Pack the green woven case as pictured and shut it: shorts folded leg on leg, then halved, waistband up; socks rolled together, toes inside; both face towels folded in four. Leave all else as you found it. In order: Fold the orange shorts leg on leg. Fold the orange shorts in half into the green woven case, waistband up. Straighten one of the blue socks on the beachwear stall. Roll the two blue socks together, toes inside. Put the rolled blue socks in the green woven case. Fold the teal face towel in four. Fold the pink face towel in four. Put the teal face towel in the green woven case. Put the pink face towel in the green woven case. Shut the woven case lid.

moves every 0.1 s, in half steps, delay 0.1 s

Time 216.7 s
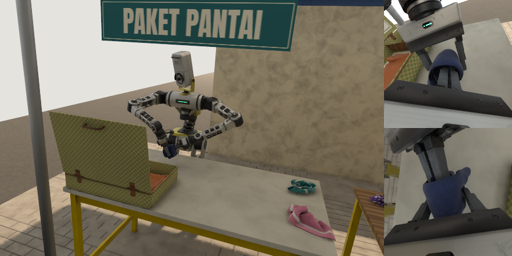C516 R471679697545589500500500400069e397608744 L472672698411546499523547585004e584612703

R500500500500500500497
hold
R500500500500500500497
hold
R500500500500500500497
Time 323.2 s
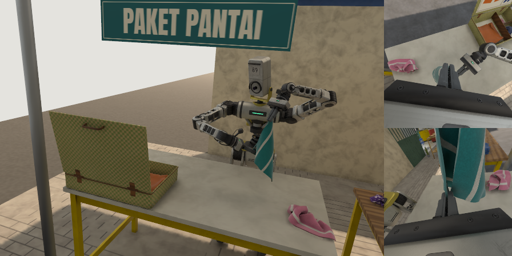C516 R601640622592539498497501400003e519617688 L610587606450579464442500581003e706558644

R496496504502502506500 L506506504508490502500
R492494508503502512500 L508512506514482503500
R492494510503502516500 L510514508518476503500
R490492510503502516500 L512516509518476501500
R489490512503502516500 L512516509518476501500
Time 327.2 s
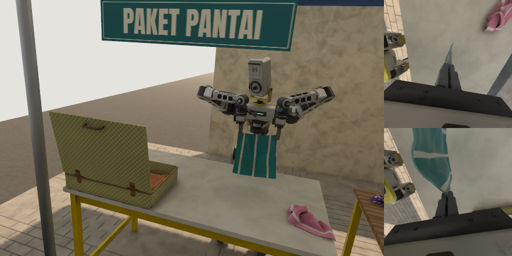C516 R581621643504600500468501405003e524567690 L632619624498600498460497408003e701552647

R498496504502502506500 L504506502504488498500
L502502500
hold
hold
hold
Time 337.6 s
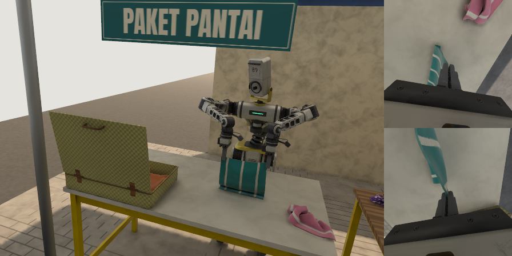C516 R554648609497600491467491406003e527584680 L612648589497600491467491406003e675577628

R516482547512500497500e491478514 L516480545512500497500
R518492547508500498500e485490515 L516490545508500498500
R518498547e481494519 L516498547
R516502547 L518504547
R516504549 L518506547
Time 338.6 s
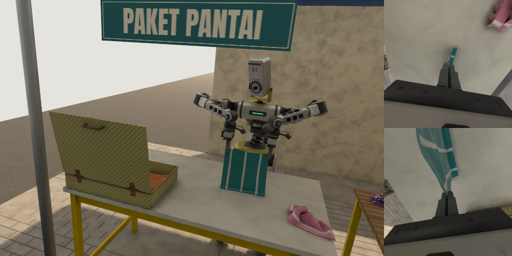C516 R562645632500600499467499406003e519579689 L620645612499600500467499406003e687571631

R502502504502500498500
L500500500
R500500500
hold
hold
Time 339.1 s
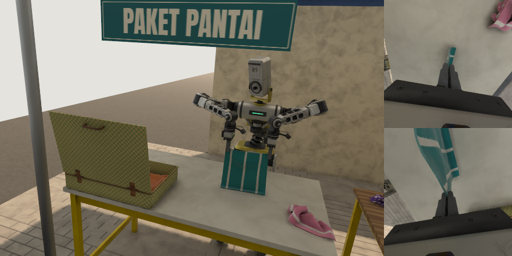C516 R563645634500600500467500406003e518579690 L621645613499600500467500406003e688570632

hold
hold
hold
hold
hold
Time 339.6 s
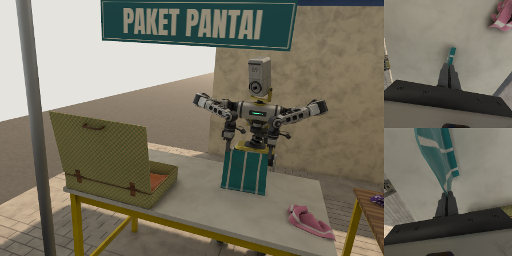C516 R563645634500600500467500406003e518579690 L621645613499600500467500406003e688570632

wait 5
R504506508502500500500 L504506508502500498500
R505514518 L507514518
R509524528504500498500 L511522529504500498500
R512530537506500498500e494504506 L512528537506500498500
R514532541508500498500 L514532539506500498500
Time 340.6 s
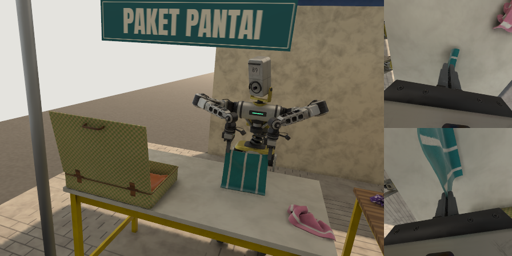C516 R564649638501600502467502406003e517580690 L622649618501600502467502406003e688570632

R514530541506500498500 L514532539506500498500
R514532541506500498500 L514532539506500496500
R512532539506500498500 L514532539506500496500
R512532539506500496500 L514532539506500498500
R514532539506500496500 L514532541506500498500
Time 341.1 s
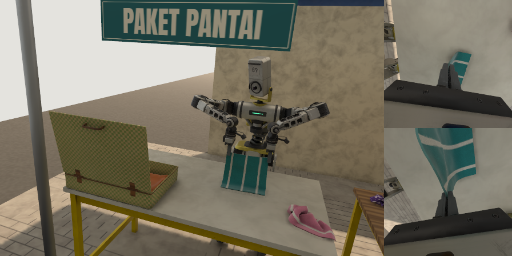C516 R568657649502600507467507406003e515583692 L626657628503600507467508406003e690573631

R514532539508500498500 L512532539506500498500e498504498
R512534539508500498500 L514532539506500498500e496504498
R512534539506500496500 L514532539508500498500e498512496
R514532539506500496500 L514534539508500496500e496516494
R512530535506500498500 L511530533e496516494
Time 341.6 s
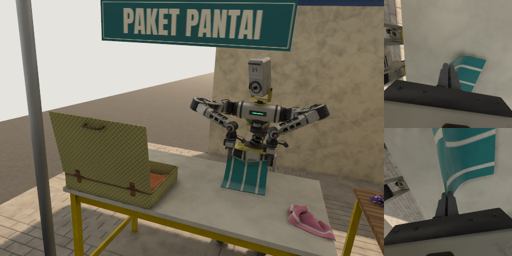C516 R571666659505599513467514406003e514588692 L630666639505599514467514407003e690576630

R509524526506500498500 L509524526504500498500e494512496
R507518520 L507518522e500512496
R505514514504500500500 L505514516504500500500e500508498
R504508508502500500500 Le502506498
L502502502
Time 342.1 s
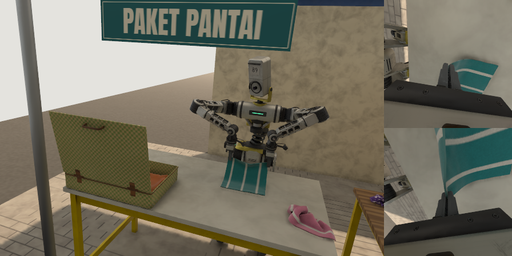C516 R574672665505598517467518407003e514591692 L632672645506598517468518407003e689579629

hold
hold
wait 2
R496498492 L496498492
R493496480502500498500 L495496484502500498500
R490494465504500498500 L491496476
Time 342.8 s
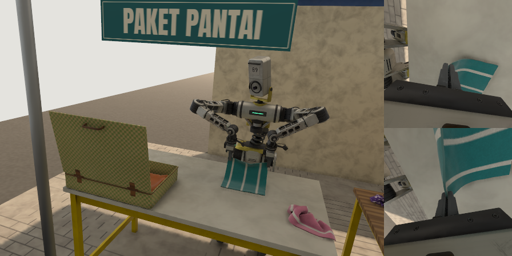C516 R573672664506598517468518407003e514591692 L632671644506598517467518407003e690580629

R486496457506500498500 L487498467504502498500
R486496457506500498500e513500485 L488498463506502498500
R486498455504500498500e513500485 L488498463504500498500
R486498455504500498500e513504485 L488498463504500498500
R486500457504500498500e513510485 L486500463504500498500
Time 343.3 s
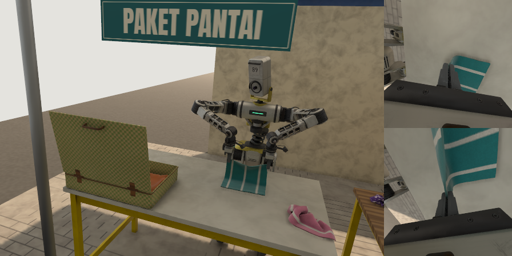C516 R569671653507597521468522408003e516591688 L628671635508597521467522408003e687582628

R486504459506500498500e517510481 L486504463506500498500
R484510459508500496500e521512477 L486508461506500498500
R486516459508500496500e523518475 L488516459506500496500
R486522461506500498500 L486524459508500496500
R486528463506502498500 L486528461508500498500
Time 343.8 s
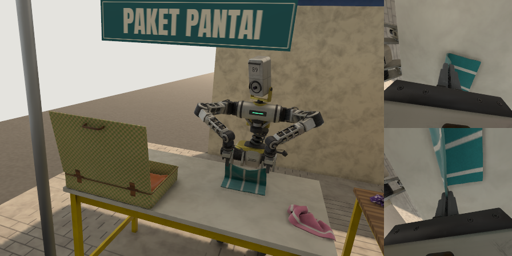C516 R566673642510596527469529410003e521595683 L625673625510596527468529410003e682586626

R488530463508502498500 L488530465506500498500
R490530465506500498500 L487530467506500498500
R489532471506498498500 L489532469506500498500
R491534474506500498500 L491534472504500498500
R491536476506500498500 L491536474504500498500
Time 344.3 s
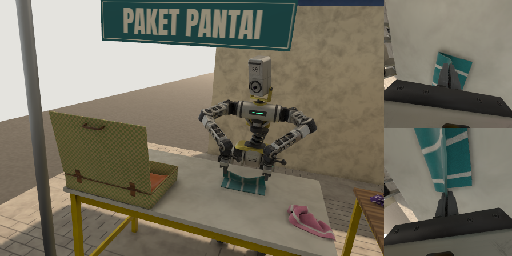C516 R562681633512593534469536412003e529603677 L621681615512594533468535412003e673596625

R491540476504500498500 L491538476504500498500
R493542478504500498500 L491540480504500498500
R495538482 L495538484504500498500
R495532488502500500500 L497534486
R496526492502500500500 L496526490502500498500
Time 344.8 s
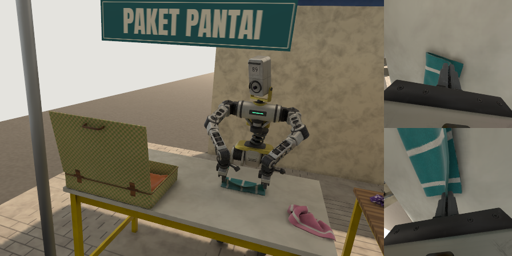C516 R560692627513592537469539413003e539612672 L620692610513592537469540413003e665607627

R498520494502500498500 L496520494
hold
hold
R500500500
hold
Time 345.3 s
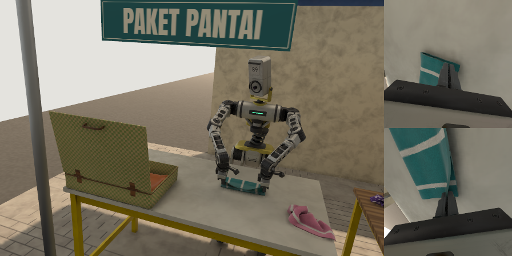C516 R560695626514592538470540414003e543616671 L619695609514591538469540414003e661611628

R500500500502500500515 L502502498500500500515
L500500498
R500500500502500500520 L500500500502500500530
hold
R500498500500500502500 L500500502500498502500
L500498500
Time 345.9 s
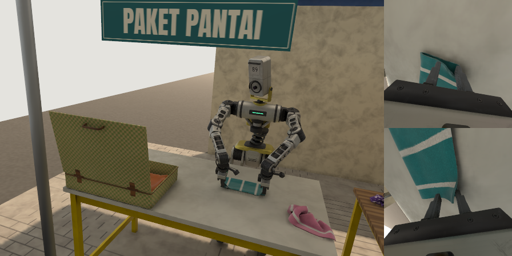C516 R560695626514591539470541414035e544617670 L619695609514591539469541414035e661612628

L500498500500500500500
hold
hold
hold
R498490494498500500503 L498490494498500502503
